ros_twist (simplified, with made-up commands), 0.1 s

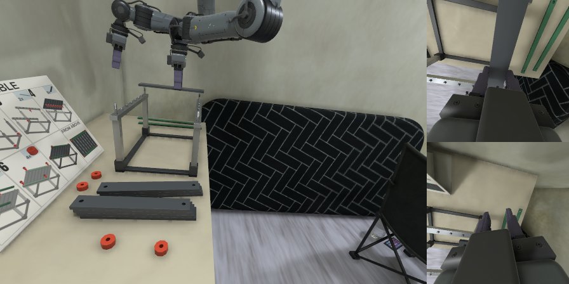R 373 -312 302, 20 -10 -98, -1 -100 10, 36. L 143 -130 254, 0 0 -100, -39 -92 0, 39. Base. Camera 393 688 381, -44 -80 -40, -89 44 12

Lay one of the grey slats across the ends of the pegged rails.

right_twist: {linear: {x: 0.000, y: 0.000, z: 0.000}, angular: {x: 0.00, y: 0.00, z: 0.00}}
right_gripper: {position: 0.036}
left_twist: {linear: {x: -0.017, y: -0.049, z: -0.004}, angular: {x: 0.00, y: 0.00, z: 0.00}}
left_gripper: {position: 0.000}
cmd_vel: {linear: {x: 0.000, y: 0.000}, angular: {z: 0.00}}
